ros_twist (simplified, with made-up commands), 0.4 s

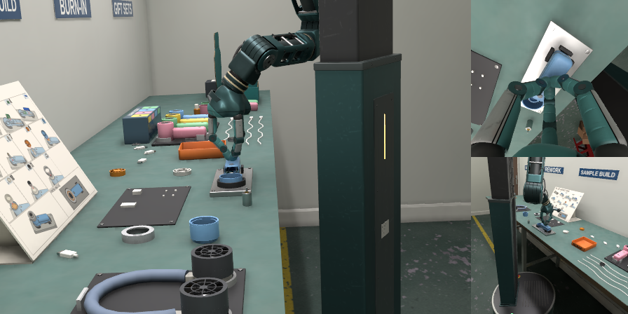R 153 117 64, 1 1 -100, -86 -51 -2, 0, tips 0 -4 152, 6 4 151, -6 4 152. Base. Camera -669 1327 379, 54 -81 -21, -84 -55 -5

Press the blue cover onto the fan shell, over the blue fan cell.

twist: {linear: {x: 0.000, y: 0.000, z: 0.021}, angular: {x: 0.00, y: 0.00, z: 0.00}}
gripper: {position: 0.023}
thumb: {thumb_x: 0.000, thumb_y: -0.004, thumb_z: 0.001}
index: {index_x: 0.002, index_y: 0.001, index_z: 0.001}
middle: {middle_x: 0.000, middle_y: 0.000, middle_z: 0.000}
cmd_vel: {linear: {x: 0.000, y: 0.000}, angular: {z: 0.000}}
